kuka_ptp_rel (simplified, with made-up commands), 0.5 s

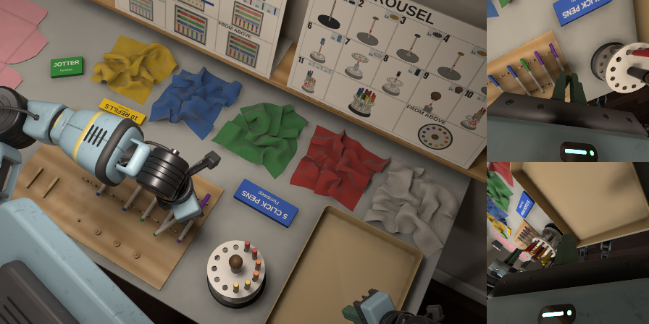R joints 122 31 -79 63 -66 89 -141, 625 -159 169, -10 51 -86, -11 -86 -50, 0. L joints 137 46 -98 111 94 -84 50, 514 200 154, 17 -4 -98, -25 -97 -1, 10. Torso joints 353. Base. Camera 380 -150 1163, 25 33 -91, 80 -60 0

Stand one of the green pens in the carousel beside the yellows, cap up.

R: GRIP(0.3)
L: PTP_REL {A1 0.86, A2 4.23, A3 7.31, A4 13.20, A5 -8.05, A6 13.90, A7 -7.75}
L: GRIP(0.0)
